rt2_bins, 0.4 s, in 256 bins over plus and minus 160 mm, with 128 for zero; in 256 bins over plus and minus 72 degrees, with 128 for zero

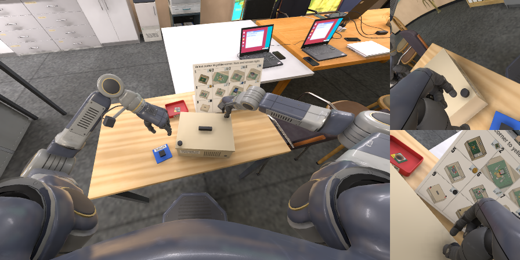R 549 -173 135, 0 2 -100, 97 24 1, 7, tips 16 29 125, 16 61 126, 6 43 72, -10 41 64, -22 40 58. L 391 130 210, 0 0 -100, 21 98 0, 32, tips 15 -14 124, 15 -79 126, 6 -44 74, -10 -40 66, -21 -39 59. Base. Head -2 57. Camera 103 -1 672, 54 -2 -84, -3 -100 0

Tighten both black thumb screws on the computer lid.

0 128 128 128 128 128 128 216 128 130 128 128 128 128 128 129 130 128 127 129 128 128 128 128 128 128 128 128 128 170 128 128 128 128 128 128 128 128 128 128 128 128 128 128 128 128 128 128 128 128
